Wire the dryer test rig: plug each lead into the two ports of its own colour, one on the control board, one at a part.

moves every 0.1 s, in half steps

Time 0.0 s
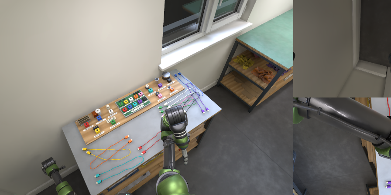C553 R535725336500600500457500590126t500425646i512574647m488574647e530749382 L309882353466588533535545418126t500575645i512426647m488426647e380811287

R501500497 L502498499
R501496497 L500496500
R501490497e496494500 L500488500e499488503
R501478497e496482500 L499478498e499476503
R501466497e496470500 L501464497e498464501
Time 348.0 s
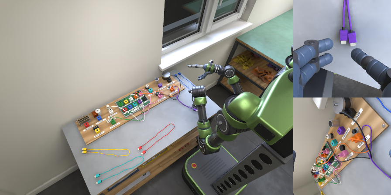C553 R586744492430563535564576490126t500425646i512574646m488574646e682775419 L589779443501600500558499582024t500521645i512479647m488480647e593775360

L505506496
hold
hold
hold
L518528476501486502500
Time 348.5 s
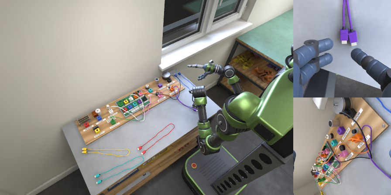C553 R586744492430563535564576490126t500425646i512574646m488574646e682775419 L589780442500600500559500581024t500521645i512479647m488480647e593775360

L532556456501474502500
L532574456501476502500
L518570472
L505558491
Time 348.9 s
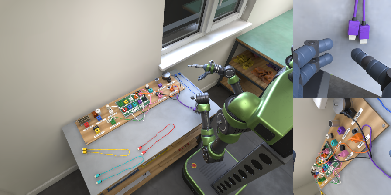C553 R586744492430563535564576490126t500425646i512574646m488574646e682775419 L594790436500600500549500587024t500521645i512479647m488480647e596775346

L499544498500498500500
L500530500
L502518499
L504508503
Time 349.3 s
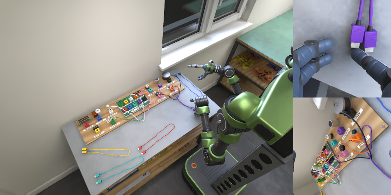C553 R586745492430563535564576490126t500425646i512574646m488574646e682775419 L594797437500600500548500588024t500521645i512479647m488480647e596775343

L502502508
L502500513
L498500514
L495500513
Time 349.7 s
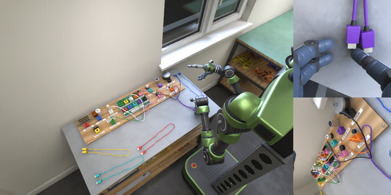C553 R586745492430563535564576490126t500425646i512574646m488574646e682775419 L594797438500600500548500588024t500521645i512479647m488480647e596775344

L491500513
L489500514
L487500515
L486500513
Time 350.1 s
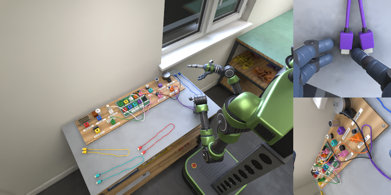C553 R586744492430563535564576490126t500425646i512574646m488574646e682775419 L592797441500600500548500588024t500521645i512480647m488480647e596775347

L485500511
L488502508
L491502504m500501499
L496502502
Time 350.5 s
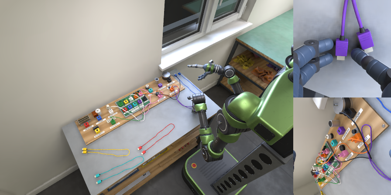C553 R586744492430563535564576490126t500425646i512574646m488574646e682775419 L590797443500600500548500588024t500521645i512480647m488480647e595775349

hold
Lm500499500
Lm500499501
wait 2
L496504497t500501501
L492504497t500497500i500504500m500504500
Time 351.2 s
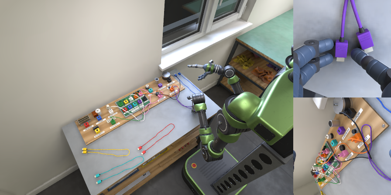C553 R586744492430563535564576490126t500425646i512574646m488574646e682775419 L589797443500600500548500588023t500521645i512480647m488480646e595775350

Lt500496500i500505500m500505500
L496506495t500495500i500505500m500505500
L498506496t500496500i500505500m500505500
Lt500496500i500505500m500505500
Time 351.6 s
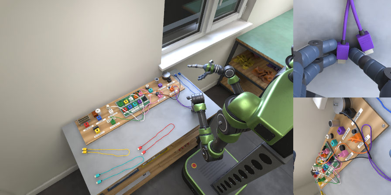C553 R586744492430563535564576490126t500425646i512574646m488574646e682775419 L588797443500600501548500588014t500517645i512485647m488486646e595775350

Lt500495500i500505500m500505500
Lt500494497i500505498m500504498
Lt500479490i500516493m500516493
Lt500467479i500526486m500526486
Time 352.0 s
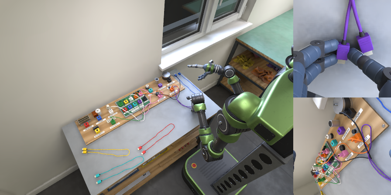C553 R586745492430563535564576490126t500425646i512574646m488574646e682775419 L588797443500600500548500588010t500514644i512487646m488487646e595775350

Lt500464476i500529484m500529484
Lt500466477i500529484m500529484
Lt500468479
Lm500530484
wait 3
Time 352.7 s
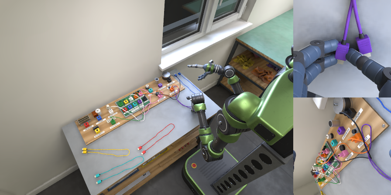C553 R586744492430563535564576490126t500425646i512574646m488574646e682775419 L588797443499600500548500588008t500512643i512487646m488488646e595775350

hold
L495494494
L489484490
L476478482500502500500
L465478477t500473484i500526486m500527486
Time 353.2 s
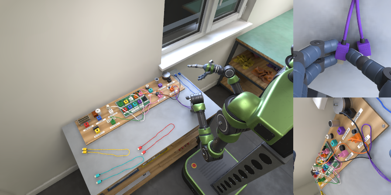C553 R586745492430563535564576490126t500425646i512574646m488574646e682775419 L586795441500600500549500587008t500512643i512487646m488487646e595775350

L451480470500504500500t500478489i500522489m500523489
L442484466t500475486i500525487m500525487
L431488462500504500500t500471483i500527485m500528485
L421490460500504500500t500468480i500530483m500530483
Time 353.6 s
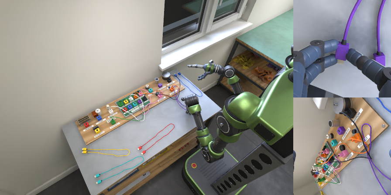C553 R586744492430563535564576490126t500425646i512574646m488574646e682775419 L575793436500600500550500586008t500513643i512487646m488488646e596775349

L411492462500506500500
L404494466500506500500
L400498470498506501500
L395500474498506501500
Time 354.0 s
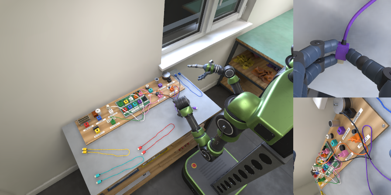C553 R586744492430563535564576490126t500425646i512574646m488574646e682775419 L559792430500600500553499585008t500512643i512487646m488488646e595775352

L395502479t500473485i500527486m500527486
L396504485500504500500t500478489i500522489m500523488
L400508490501504502500t500478490m500522489
L406510493501506502500
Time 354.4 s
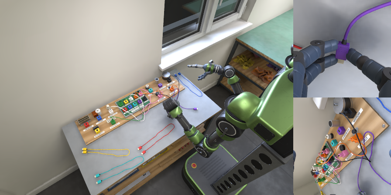C553 R586744492430563535564576490126t500425646i512574646m488574646e682775419 L541793428501600500556499583008t500513644i512488646m488488646e588775358

L420512494
L431514495
L450520497498502501500
L466522498
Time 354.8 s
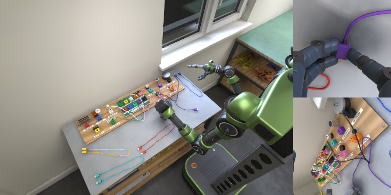C553 R586744492430563535564576490126t500425646i512574646m488574646e682775419 L530796427501600500557500582009t500514644i512488646m488488646e582774362

L482516500
L493508499
hold
Lt500473485i500524488m500524487
Lt500470482i500526486m500527485
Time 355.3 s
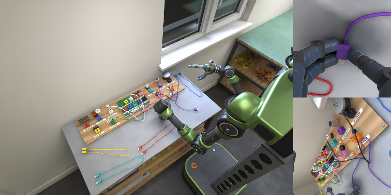C553 R586744492430563535564576490126t500425646i512574646m488574646e682775419 L528797427500600500558500582008t500514644i512488645m488488645e580774363

Lt500467479i500529484m500529483
L502498499
hold
Lt500468480
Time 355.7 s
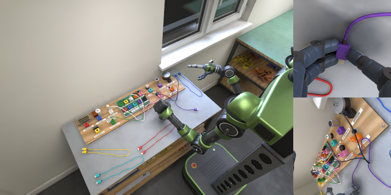C553 R586745492431563535564576490126t500425646i512574646m488574646e682775419 L528797427500600500557500582008t500513643i512488645m488488645e580774363

hold
L502500499t500479489i500519491m500519491
Lt500496499i500503499m500503499
Lt500501500i500499500m500499500
Lt500502500i500497500m500498500
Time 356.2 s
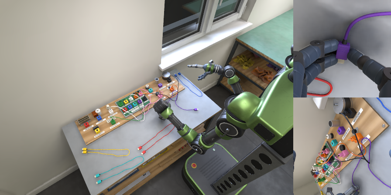C553 R586744492430563535564576490126t500425646i512574646m488574646e682775419 L528797427500600500557500582011t500515644i512487646m488487646e580774363

Lt500503500i500497500m500497500
Lt500506500i500492500m500492500
Lt500516501i500483501m500482501
Lt500519501i500481501m500480501
